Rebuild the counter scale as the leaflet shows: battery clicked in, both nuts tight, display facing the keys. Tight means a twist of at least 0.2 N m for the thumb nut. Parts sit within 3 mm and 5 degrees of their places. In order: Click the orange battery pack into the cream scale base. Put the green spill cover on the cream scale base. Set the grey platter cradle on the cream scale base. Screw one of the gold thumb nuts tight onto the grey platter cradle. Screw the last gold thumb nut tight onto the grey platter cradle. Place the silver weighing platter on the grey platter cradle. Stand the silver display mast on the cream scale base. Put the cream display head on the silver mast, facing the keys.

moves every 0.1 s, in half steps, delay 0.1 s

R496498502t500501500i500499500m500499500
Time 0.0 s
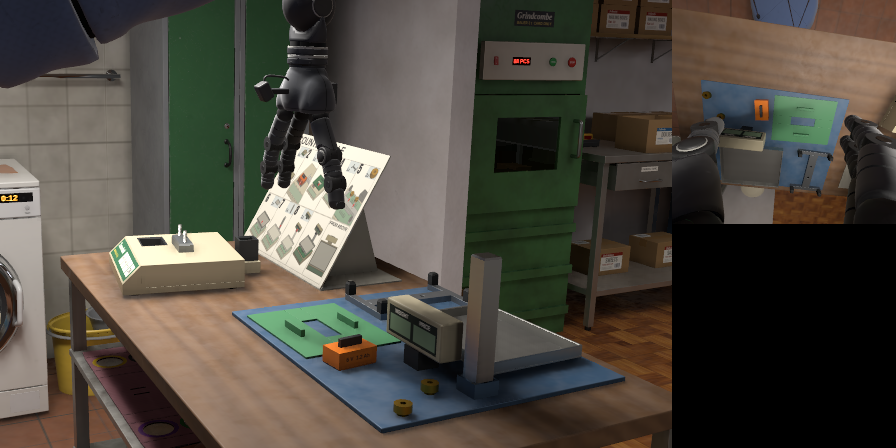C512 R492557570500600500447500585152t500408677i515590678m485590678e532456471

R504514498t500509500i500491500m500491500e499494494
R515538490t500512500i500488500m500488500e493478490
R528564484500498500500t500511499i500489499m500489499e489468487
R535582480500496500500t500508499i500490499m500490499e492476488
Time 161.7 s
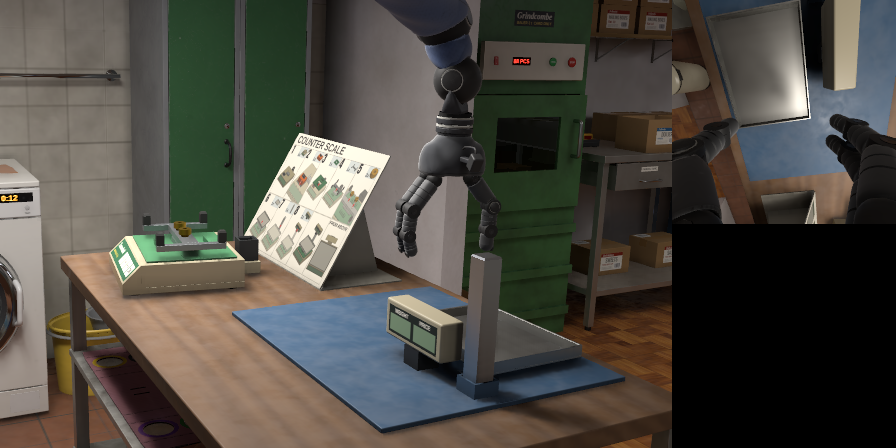C512 R556584594500600501406500466119t500428677i515570678m485570678e485456519

R565556455498476496500
R550570466500476496500
R530574479500482496500e499578530
R514562488501492497500e496576524
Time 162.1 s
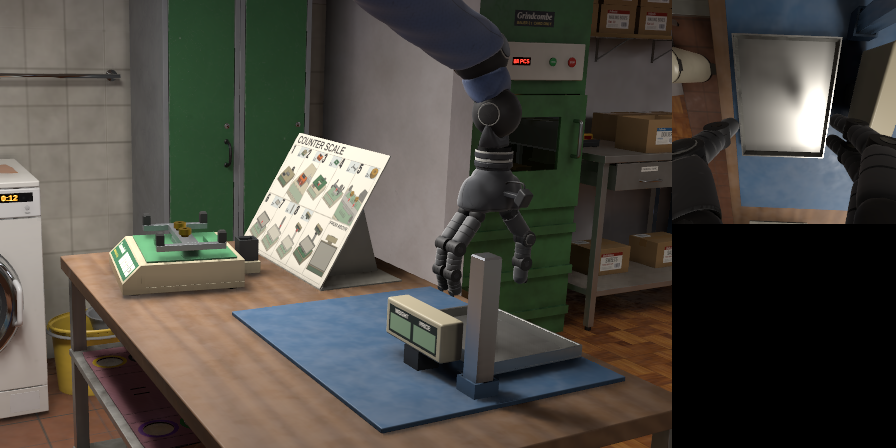C512 R568598586501600500413501451119t500428677i515570678m485570678e485468524

R502544495499498498500
R498524501
R496508502
R496504500
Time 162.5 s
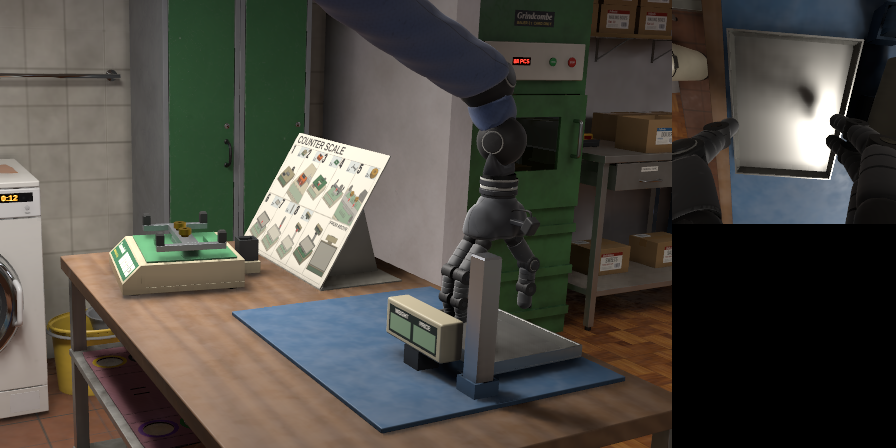C512 R569606586501600500413501450119t500428677i515570678m485570678e484474526

hold
hold
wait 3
R494494501
hold
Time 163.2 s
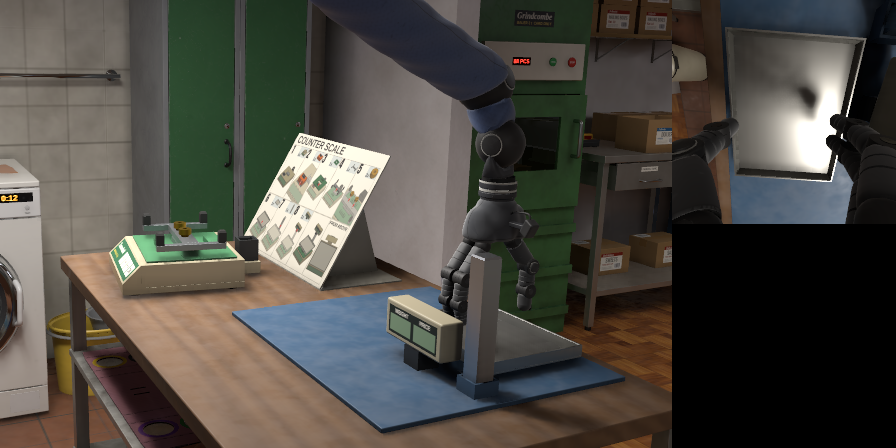C512 R569606586501600500413501451119t500428677i515570678m485570678e484475526

hold
hold
R494508496
R490520494501500502500
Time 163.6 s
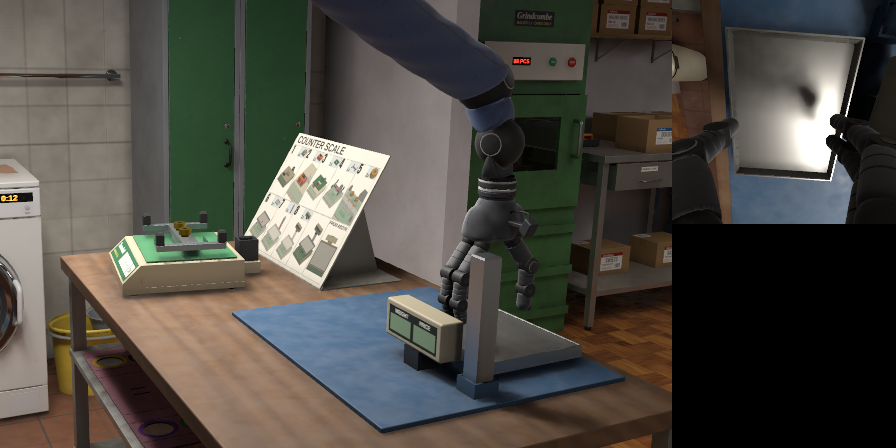C512 R569606586501600500413501451119t500428677i515570678m485570678e485475526

R489528492
R493526495
R500522500
R505518506
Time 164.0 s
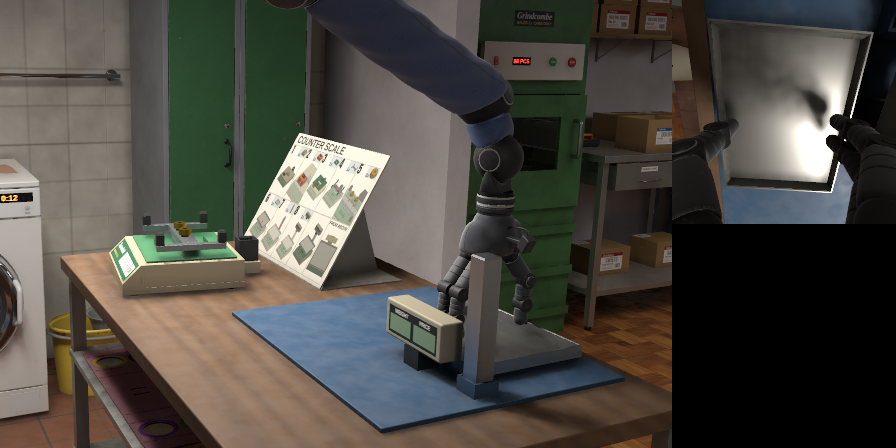C512 R568613585500600501413501451119t500428677i515570678m485570678e484479526

R511510508498500501500
R514498511
R506476508
R496464502t500498499
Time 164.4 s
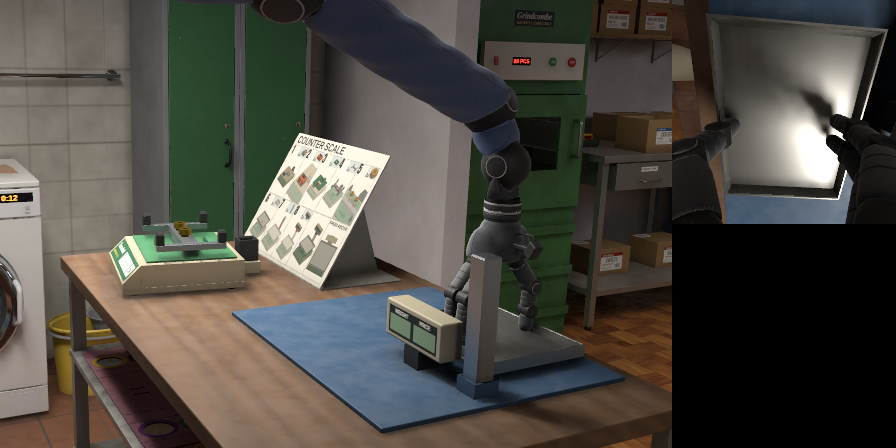C512 R571613587499600500413500451118t500429677i515570678m485570678e483482533

R496464496
R497478499
R498488501
R497494504
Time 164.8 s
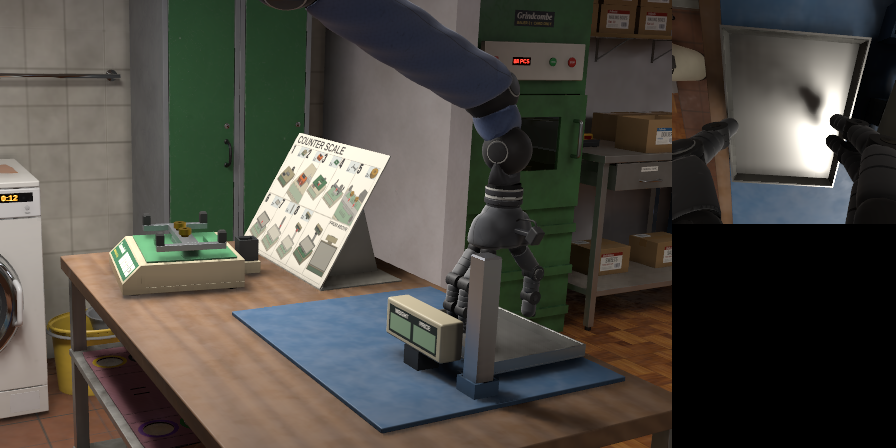C512 R571609586500600500413500450120t500428676i515570678m485570678e484479532

hold
R496496500
hold
hold
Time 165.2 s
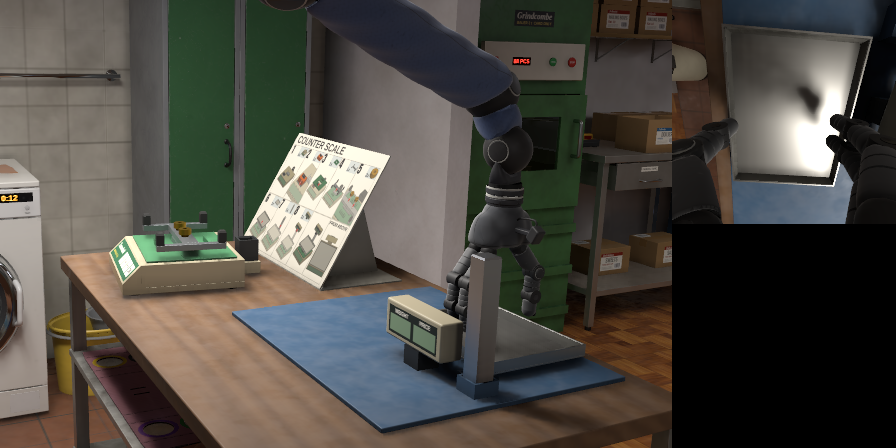C512 R571609587500600500413500451120t500427676i515570678m485570678e484479532

Ri500501500m500501500
Rt500493499i500508498m500508498
R496496500t500480495i500524494m500524494
Rt500465488i500537488m500533490
Rt500464483i500537484m500534486
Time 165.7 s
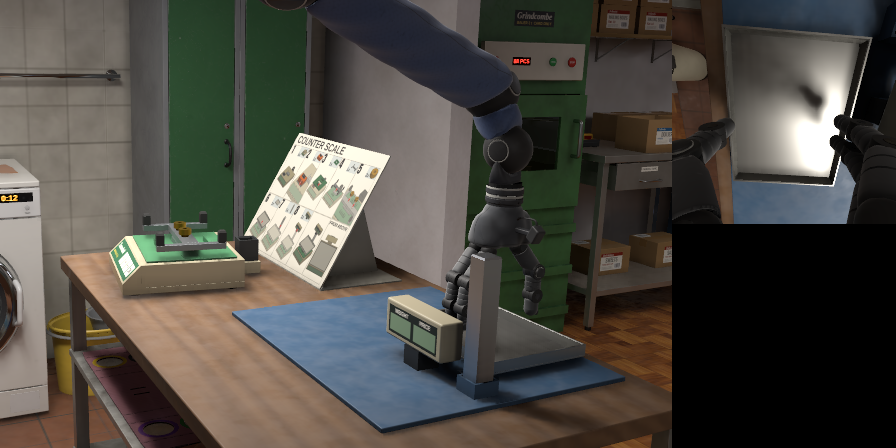C512 R571608587500600500413500451150t500414674i515586675m485586675e484479532

Rt500475486i500525487m500526487
Rm500516491
Rt500495496
hold
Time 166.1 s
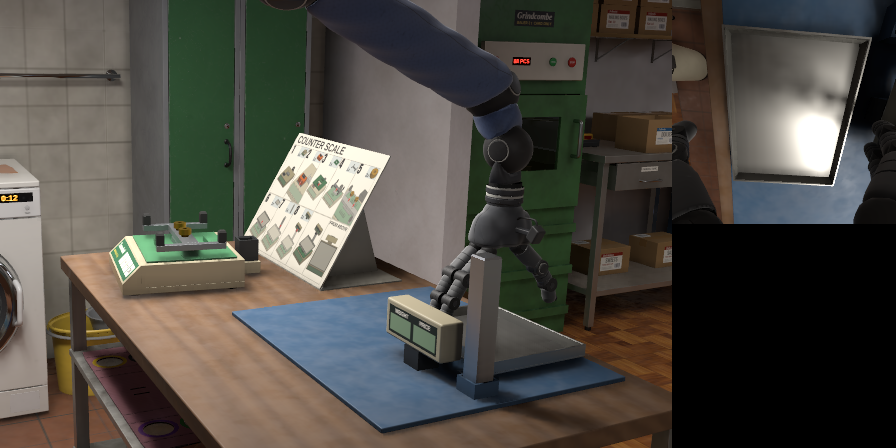C512 R571608587500600500413500451152t500382658i515618661m485617661e484478532

R495498498t500505505i500495502m500495502
R491510496m500494503
R485524492502502499500i500495503m500495503
R487534491t500506503i500497502m500497502
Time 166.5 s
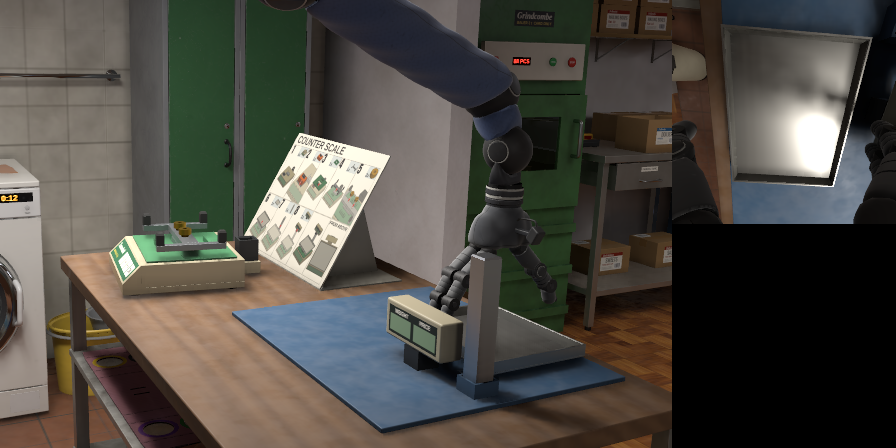C512 R570610586500600500413500451152t500386661i515612663m485613663e484480530

R492532493t500501500i500499500m500499500
R494522501m500499500
R494512501
R496506500499500498500i500501500
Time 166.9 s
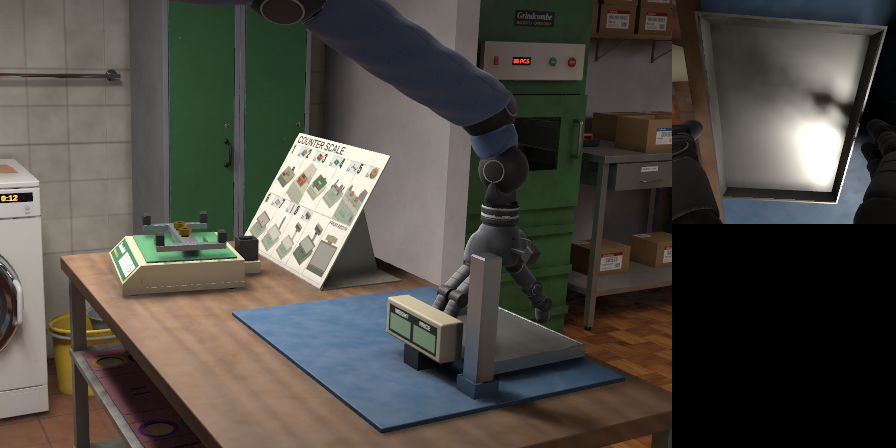C512 R569617586500600501413500451152t500388662i515611664m485611664e483484531

hold
hold
hold
hold
R496498500t500503503i500496503m500495504
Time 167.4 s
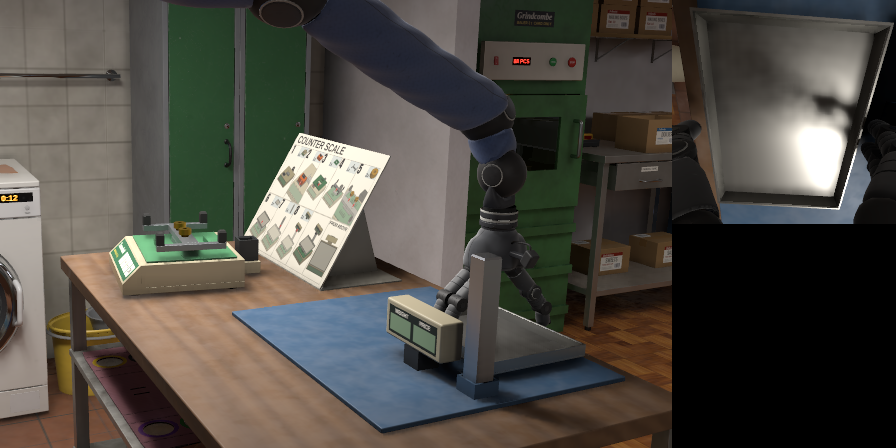C512 R570618585501600500413501451152t500388662i515612664m485611664e483484531

hold
Rt500504504i500494505
Rt500505504i500495504m500496504
Rt500506504i500494504m500496503
